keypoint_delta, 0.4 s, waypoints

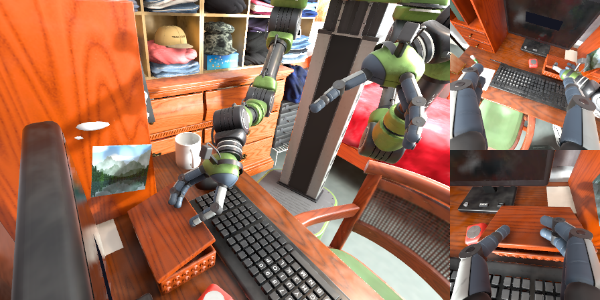R -56 391 349, -62 55 -56, -67 0 74, 50, tips 0 -34 146, 12 33 147, -12 33 147. L 233 158 349, -52 62 -59, -75 0 67, 126, tips 0 75 145, 12 -74 147, -12 -74 147. Camera 510, 4 56 83, 100 -7 0

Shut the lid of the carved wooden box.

R507520505505502497499503503t500500500i500500500m500500500 L500500500500500501500500501
